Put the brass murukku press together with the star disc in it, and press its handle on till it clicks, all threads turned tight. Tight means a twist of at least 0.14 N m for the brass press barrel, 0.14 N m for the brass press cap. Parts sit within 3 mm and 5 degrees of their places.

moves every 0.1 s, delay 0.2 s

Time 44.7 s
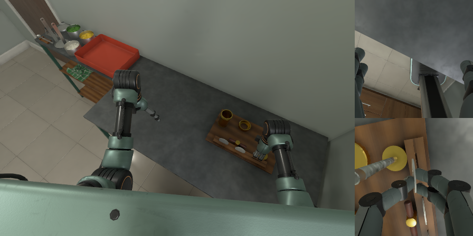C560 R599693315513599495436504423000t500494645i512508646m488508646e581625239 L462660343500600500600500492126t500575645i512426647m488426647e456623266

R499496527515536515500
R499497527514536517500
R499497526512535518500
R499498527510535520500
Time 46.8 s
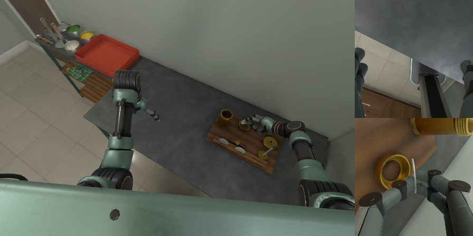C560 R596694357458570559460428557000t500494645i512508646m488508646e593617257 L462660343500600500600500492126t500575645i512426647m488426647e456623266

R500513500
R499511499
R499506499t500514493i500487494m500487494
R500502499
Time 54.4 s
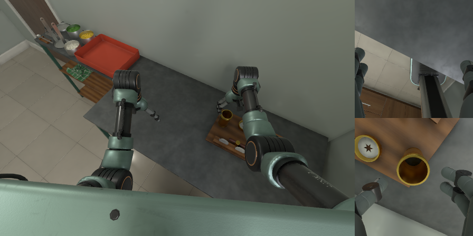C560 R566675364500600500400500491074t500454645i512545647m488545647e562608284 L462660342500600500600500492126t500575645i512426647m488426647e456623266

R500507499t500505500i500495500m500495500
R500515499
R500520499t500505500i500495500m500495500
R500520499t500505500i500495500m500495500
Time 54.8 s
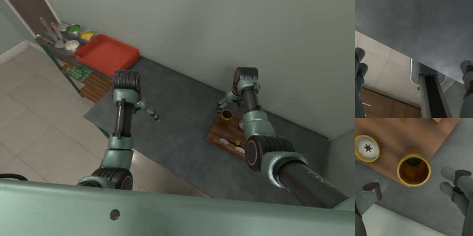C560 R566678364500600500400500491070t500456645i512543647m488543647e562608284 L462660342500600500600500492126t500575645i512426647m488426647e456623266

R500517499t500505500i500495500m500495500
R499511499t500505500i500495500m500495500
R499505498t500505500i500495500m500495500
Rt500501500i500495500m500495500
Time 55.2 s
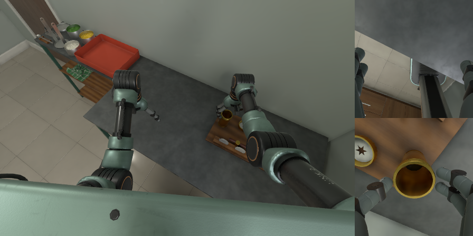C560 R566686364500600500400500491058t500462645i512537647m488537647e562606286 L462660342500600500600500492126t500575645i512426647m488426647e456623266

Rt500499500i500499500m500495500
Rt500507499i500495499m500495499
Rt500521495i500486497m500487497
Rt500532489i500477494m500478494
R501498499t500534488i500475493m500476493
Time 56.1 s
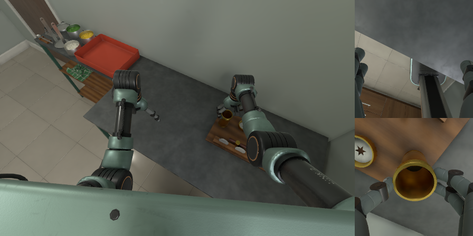C560 R567686364500600500401500490050t500466645i512534646m488533646e563606286 L462660342500600500600500492126t500575645i512426647m488426647e456623266

R527481494501472500500
R533483493500466500500
R536490493500462500500
R536496493500462500500
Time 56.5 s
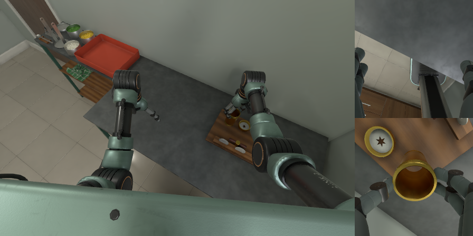C560 R576679362500600500409500458050t500466645i512534646m488533646e567609283 L462660342500600500600500492126t500575645i512426647m488426647e456623266

R532501493500467500500
R527501494500472500500
R520501495500479500500
R513499496501486499500
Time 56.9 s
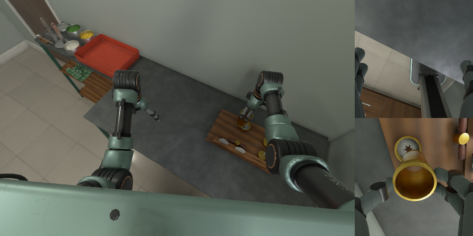C560 R590679359499600500441499419050t500466645i512534646m488533646e575609282 L462660342500600500600500492126t500575645i512426647m488426647e456623266

R506499497501493499500
hold
hold
R499497499500500500500
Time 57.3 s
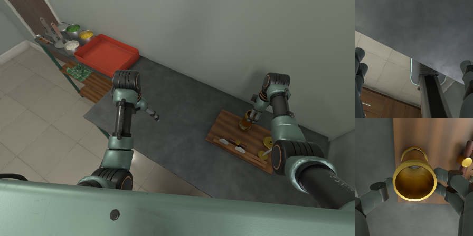C560 R595679358500600500457500410050t500466645i512534646m488533646e579608281 L462660342500600500600500492126t500575645i512426647m488426647e456623266

R499498499
R499501499
R498505498
R498507498
R499507499
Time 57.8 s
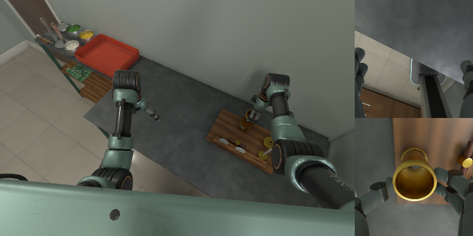C560 R595680359500600500457500410050t500466645i512534646m488533646e579608281 L462660342500600500600500492126t500575645i512426647m488426647e456623266

R500505500
R499504500
R499502499
hold
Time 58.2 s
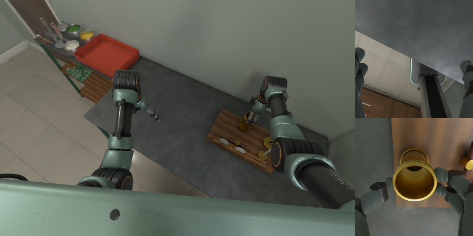C560 R595684359500600500457500410050t500466645i512534646m488534646e578607282 L462660342500600500600500492126t500575645i512426647m488426647e456623266

hold
R499502499500511500500
R500502499500525500500
R500502498500540500500
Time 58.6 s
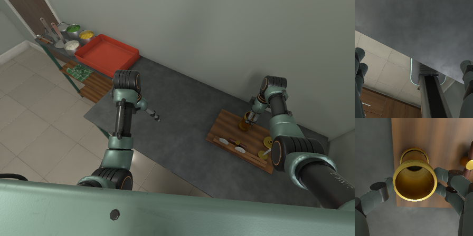C560 R595684359500600500457500410050t500466645i512534646m488534646e579607283 L462660343500600500600500492126t500575645i512426647m488426647e456623266

R500502498500551500500
R500502498500556500500
R500502498500558500500
R500502498500558499500
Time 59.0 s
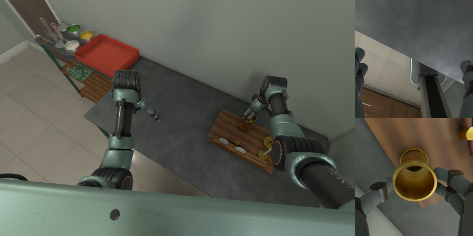C560 R595684359500600500418500443050t500466645i512534646m488533646e579606284 L462660343500600500600500492126t500575645i512426647m488426647e456623266

R500502498500558499500
R499502498500558500500
R500502498500558500500
R500502498500558500500
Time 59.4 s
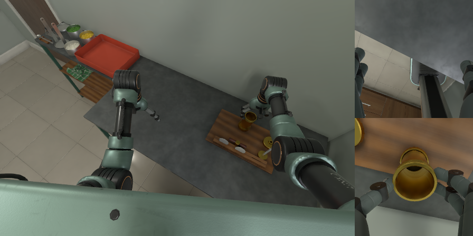C560 R595684359500600500405500531050t500466645i512534646m488533646e579607283 L462660343500600500600500492126t500575645i512426647m488426647e456623267

R499502498500558500500
R499502497500558500500
R499502497499558500500
R500502498499558500500
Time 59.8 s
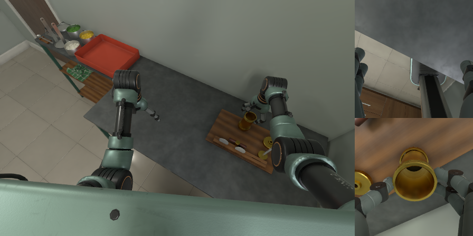C560 R595684359500600501459499591050t500466645i512534646m488533646e579607283 L462660343500600500600500492126t500575645i512426647m488426647e456623266

R500502498499558500500
R500502497500559500500
R499502497500557500500
R500502498499557500500
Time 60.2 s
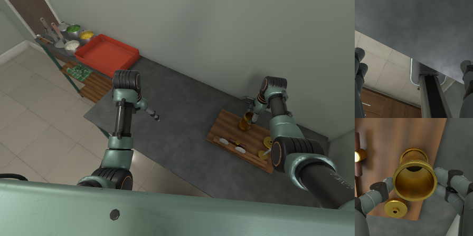C560 R595684359500600500531500595050t500466645i512534646m488533646e579607283 L462660343500600500600500492126t500575645i512426647m488426647e456623266

R500502498499559500500
R500502498500559500500
R500502497500558500500
R500502497500558500500
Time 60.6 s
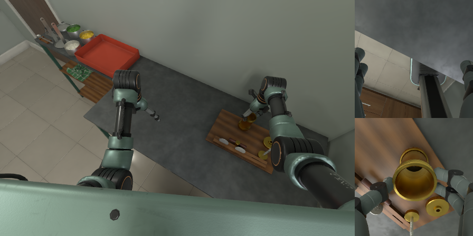C560 R595684359500600500594500533050t500466645i512534646m488533646e579607283 L462660343500600500600500492126t500575645i512426647m488426647e456623266

R500502497499559501500
R500502497499559501500
R500502497500559500500
R500502497500559500500
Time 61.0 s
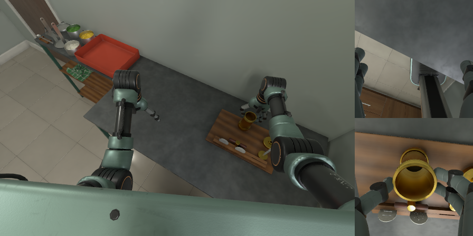C560 R595684359500600500588500453050t500466645i512534646m488533646e578607283 L462660343500600500600500492126t500575645i512426647m488426647e456623266

R500502497500556501500
R500502497500547501500
R500502497500535500500
R500502497499520500500
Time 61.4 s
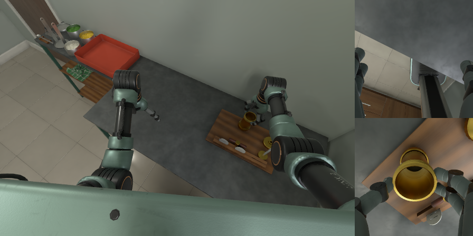C560 R595684359500600500528500404050t500466645i512534646m488533646e579607283 L462660342500600500600500492126t500575645i512426647m488426647e456623266

hold
hold
R500501498t500525493i500480495m500480495
R500498498t500509499i500493499m500493499
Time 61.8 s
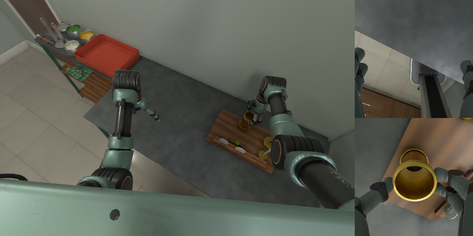C560 R595684359500600500504500400050t500466645i512534646m488533646e579606284 L462660342500600500600500492126t500575645i512426647m488426647e456623266

R500498499501499500500t500499500i500501500m500501500
R500499499501496500500t500498500i500502500m500502500
R500499499500484500500t500497500i500503500m500503500
R499499498500470500500
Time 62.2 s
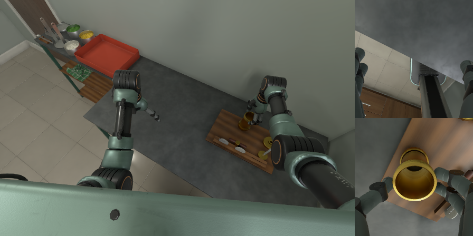C560 R595684359500600500505500400054t500464645i512536646m488535647e578606284 L462660342500600500600500492126t500575645i512426647m488426647e456623266

R499498498500457500500
R499499498500448500500m500501500
R499499498500444500500t500499500
R499499498500445500500
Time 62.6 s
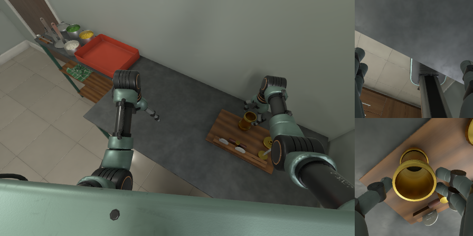C560 R595684359500600500551500414058t500462645i512537646m488537646e578606283 L462660342500600500600500492126t500575645i512426647m488426647e456623266

R499498498500445500500
R499498498500443500500
R499499498500444500500
R499499498500443500500
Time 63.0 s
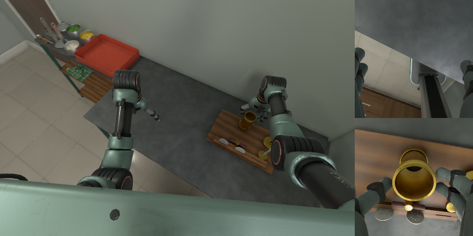C560 R595684359500600500595500468059t500461645i512537646m488538646e578606283 L462660342500600500600500492126t500575645i512426647m488426647e456623266

R500499498500444500500
R500499498500444501500
R500499499500444501500
R500498499500445500500
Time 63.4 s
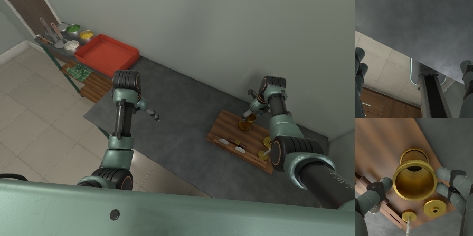C560 R595684359500600500583500556059t500461645i512538646m488538646e578607283 L462660342500600500600500492126t500575645i512426647m488426647e456623266

R500498499501444500500
R500499498500443500500
R500499499500443500500
R500498499500444500500
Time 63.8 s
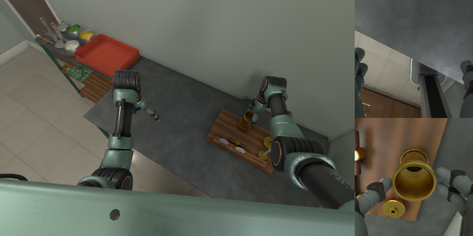C560 R595684359500600500518500598059t500461645i512538646m488538646e578607283 L462660342500600500600500492126t500575645i512426647m488426647e456623266

R500498499500443500500
R500499499500444500500
R500499499500444500500
R499499499501444500500
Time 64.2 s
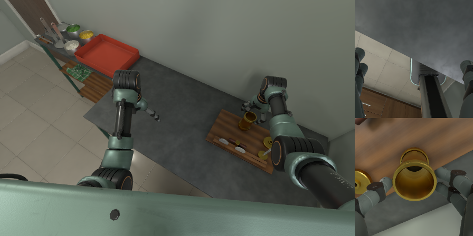C560 R595684359500600500441500581059t500461645i512538646m488538646e579607283 L462660342500600500600500492126t500575645i512426647m488426647e456623266

R499498499501444500500
R500498499500444500500
R500498499500444500500
R499499499500444500500
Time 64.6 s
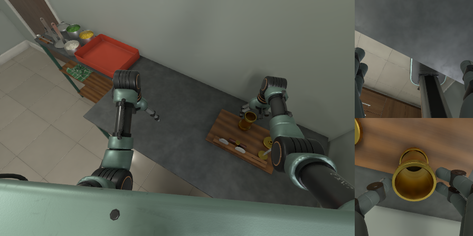C560 R595684359500600500401500512059t500461645i512538646m488538646e579607283 L462660342500600500600500492126t500575645i512426647m488426647e456623266

R499499499500444500500
R499499500500445500500
R499499499500453500500
R499498499501464500500
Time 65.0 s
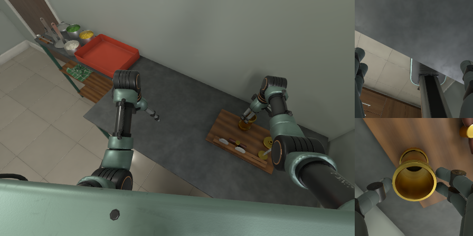C560 R595684359500600500416500445059t500461645i512538646m488538646e579606283 L462660342500600500600500492126t500575645i512426647m488426647e456623266

R499498499501480500500
R500498498500492500500
R499499498
hold
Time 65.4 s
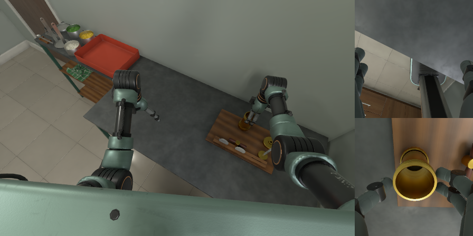C560 R595684359500600500456500410059t500461645i512538646m488538646e579606283 L462660342500600500600500492126t500575645i512426647m488426647e456623266

Rt500504500i500496500m500496500
R500498499500501500500t500505500i500495500m500495500
Rm500495500
R500498499500502500500t500500501i500500501m500499500
R500499499500503499500t500512498i500491499m500491499
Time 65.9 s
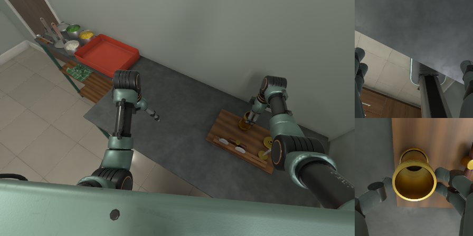C560 R595684359499600500457500410055t500463645i512536646m488536647e579606283 L462660342500600500600500492126t500575645i512426647m488426647e456623266

R500501499500506499500t500525493i500481496m500482496
R499502499501511500500t500533488i500474493m500474493
R499503499501521500500
R499503498500532500500t500532489i500473493m500473493
